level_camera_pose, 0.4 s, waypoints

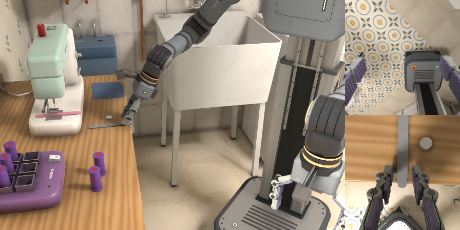R -151 612 1028, -49 87 -9, -19 0 98, 29. L 258 530 503, 0 100 0, -82 0 57, 106. Camera 642, 0 51 86, 100 0 0
R462653507451587491481500598029 L565633376500600500418500557106

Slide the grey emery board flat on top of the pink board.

R462655507451587490480500598029
